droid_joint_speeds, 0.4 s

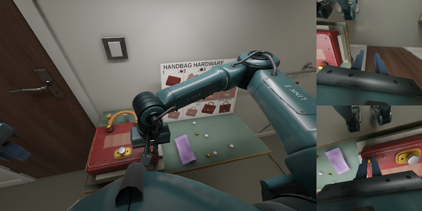R joints 95 20 -98 125 -90 82 -76, 294 -24 97, 0 0 -100, -1 100 0, 14. L joints 108 88 -96 131 -82 99 -146, 307 350 173, 0 1 -100, 16 99 1, 30. Torso joints 350. Base. Head -10 43. Camera 111 -15 483, 72 -13 -68, -18 -98 0

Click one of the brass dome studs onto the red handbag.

[0.00, 0.00, 0.00, 0.00, -0.01, 0.00, 0.00, 0.74, 0.00, 0.00, 0.00, 0.00, 0.00, 0.00, 0.00, 0.73, 0.000, 0.000, 0.000, 0.000, 0.00, 0.00]
